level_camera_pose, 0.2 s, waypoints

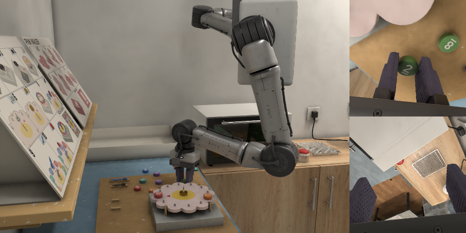R 451 54 1896, 0 100 0, 27 0 96, 94. L 31 479 1167, 0 100 0, -87 0 49, 25. Base. Camera 542, 0 21 98, 100 1 0
R613513724500600500527500596094 L508620542500600500413500549025 B500500500

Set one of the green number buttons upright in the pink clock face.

R613514724 L503612534500600500422500563016
